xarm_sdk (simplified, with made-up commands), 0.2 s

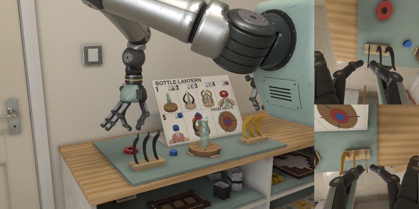R 508 -305 166, -2 -4 -100, 0 -100 4, 15, tips 0 -18 145, 23 101 131, 0 15 147, -23 101 131. L 506 299 167, -2 4 -100, 1 -100 -4, 14, tips 0 17 145, 23 -101 131, 0 -15 146, -23 -101 131. Base. Camera -399 685 458, 86 -46 -22, -47 -88 -1
right.set_servo_cartesian([507.8, -304.6, 165.8, 177.5, 1.1, -0.3])
right.set_gripper_position(103)
right.move_thumb(0.0, -17.7, 144.7)
right.move_index(23.0, 100.9, 130.7)
right.move_middle(0.0, 15.3, 146.7)
right.move_ring(-23.0, 100.9, 130.7)
left.set_servo_cartesian([506.3, 299.5, 167.4, -177.5, 1.2, 0.4])
left.set_gripper_position(96)
left.move_thumb(0.0, 16.9, 145.3)
left.move_index(23.0, -101.0, 130.7)
left.move_middle(0.0, -15.1, 146.2)
left.move_ring(-23.0, -101.0, 130.7)
base.move(0.0, 0.0, 0.0)

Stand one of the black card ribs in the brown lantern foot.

right.set_servo_cartesian([507.9, -304.5, 165.7, 177.5, 1.2, -0.3])
right.set_gripper_position(100)
right.move_thumb(0.0, -17.6, 144.8)
right.move_index(23.0, 102.9, 128.9)
right.move_middle(0.0, 15.1, 146.3)
right.move_ring(-23.0, 102.9, 128.9)
left.set_servo_cartesian([505.8, 297.8, 150.7, -177.5, 1.3, -0.1])
left.set_gripper_position(101)
left.move_thumb(0.0, 16.8, 145.3)
left.move_index(23.0, -103.3, 128.5)
left.move_middle(0.0, -15.4, 146.4)
left.move_ring(-23.0, -103.2, 128.5)
base.move(0.0, -0.1, 0.0)
